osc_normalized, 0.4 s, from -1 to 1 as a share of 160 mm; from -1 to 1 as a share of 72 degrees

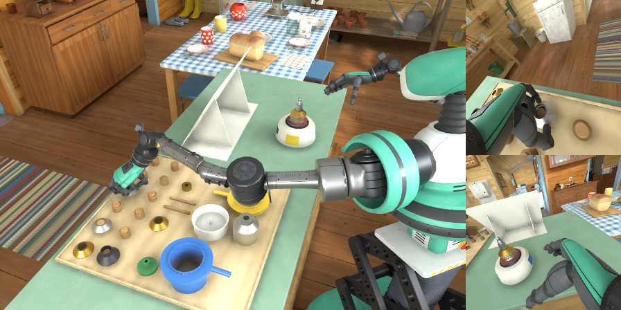R 612 -72 139, -27 71 -65, 92 39 4, 96, tips 15 -12 123, 21 106 124, 4 106 125, -13 107 122, -28 104 102. L 497 766 21, 11 -6 -99, 8 -99 6, 30, tips 15 -16 109, 16 -78 110, 6 -43 71, -10 -40 63, -21 -39 57. Base. Camera -423 748 858, 73 -27 -63, -35 -94 0

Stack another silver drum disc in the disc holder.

[0.000, 0.000, 0.000, 0.000, 0.000, 0.000, -1.00, 0.000, 0.000, 0.000, 0.000, 0.000, 0.000, 0.000, 0.000, 0.000, 0.000, 0.000, 0.000, 0.000, 0.000, 0.000, 0.003, -0.049, 0.148, 0.000, 0.000, -0.007, 0.57, 0.010, -0.017, -0.002, 0.006, 0.018, -0.006, 0.000, 0.000, -0.008, 0.001, -0.002, -0.007, -0.003, -0.006, -0.006, 0.000, 0.000, 0.000]
